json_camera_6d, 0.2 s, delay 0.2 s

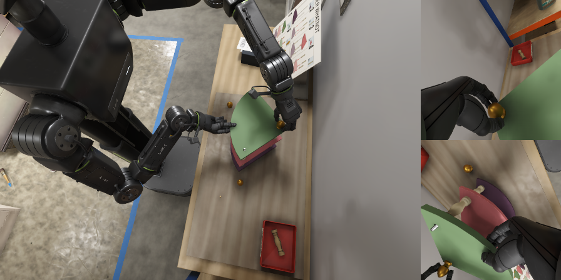R 82 -51 763, 99 -11 -8, 11 26 96, 7, tips 13 31 103, 19 50 105, 5 51 105, -9 36 47, -18 35 43. L 237 -56 720, 8 32 94, -55 -77 31, 24, tips 14 -21 105, 20 -57 106, 6 -57 105, -8 -34 48, -18 -33 45. Base. Camera 941, -8 -34 -94
{"right": {"position": [0.082, -0.051, 0.763], "rotation": [0.087, 0.960, -0.266, 0.109, 0.256, 0.960], "gripper": 0.007, "thumb": [0.013, 0.031, 0.103], "index": [0.019, 0.050, 0.105], "middle": [0.005, 0.051, 0.105], "ring": [-0.009, 0.036, 0.047], "little": [-0.018, 0.035, 0.043]}, "left": {"position": [0.237, -0.056, 0.720], "rotation": [-0.831, 0.545, -0.111, -0.550, -0.774, 0.313], "gripper": 0.024, "thumb": [0.014, -0.021, 0.105], "index": [0.020, -0.057, 0.106], "middle": [0.006, -0.057, 0.105], "ring": [-0.008, -0.034, 0.048], "little": [-0.018, -0.033, 0.045]}, "base": [0.000, 0.000, 0.000]}

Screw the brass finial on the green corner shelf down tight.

{"right": {"position": [0.082, -0.050, 0.762], "rotation": [0.085, 0.961, -0.264, 0.111, 0.254, 0.961], "gripper": 0.000, "thumb": [0.016, 0.046, 0.097], "index": [0.019, 0.042, 0.102], "middle": [0.004, 0.043, 0.101], "ring": [-0.009, 0.036, 0.047], "little": [-0.018, 0.035, 0.043]}, "left": {"position": [0.236, -0.055, 0.719], "rotation": [-0.028, 0.940, -0.339, -0.996, 0.002, 0.088], "gripper": 0.040, "thumb": [0.013, -0.015, 0.105], "index": [0.020, -0.064, 0.105], "middle": [0.006, -0.065, 0.105], "ring": [-0.008, -0.033, 0.053], "little": [-0.018, -0.033, 0.047]}, "base": [0.000, 0.000, 0.000]}
